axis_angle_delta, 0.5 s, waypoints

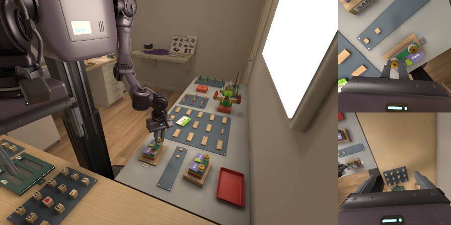R 399 -322 364, 0 0 -100, 0 -100 0, 110. L 368 91 68, 0 -1 -100, -53 -85 0, 20. Base. Camera 715 -398 595, -44 73 -53, 84 54 3

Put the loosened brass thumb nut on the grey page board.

right position: 0.0 0.0 0.0; rotation: -0.71 -0.71 0.03 0.1
left position: 0.2 0.6 1.2; rotation: 0.03 0.04 -1.00 4.5; gripper: 1.3
base: 0.0 0.0 0.0
